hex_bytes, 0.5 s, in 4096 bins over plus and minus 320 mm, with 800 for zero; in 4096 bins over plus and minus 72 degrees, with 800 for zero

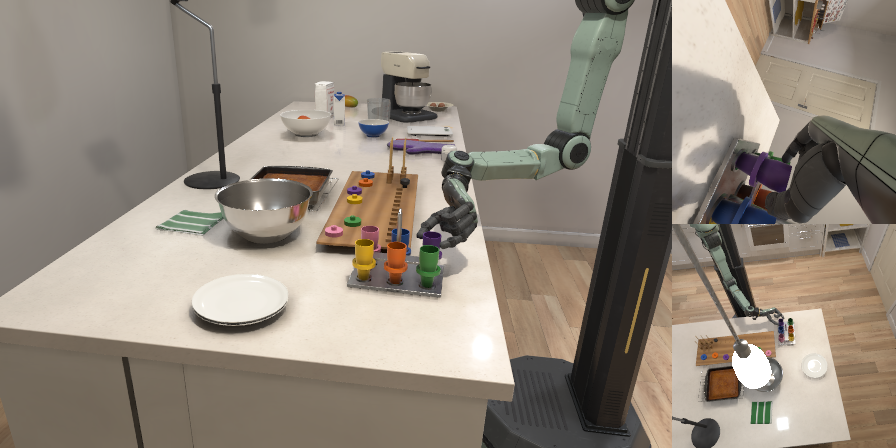R 230 495 1123, -74 39 -55, 59 -1 -80, 32, tips 20 21 149, 20 91 150, 8 53 89, -13 48 79. Base. Camera 588, 0 38 92, 100 0 0

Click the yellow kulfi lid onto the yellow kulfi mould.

76172978384588B868B8480080A8008007F8800800800800800800800800800800
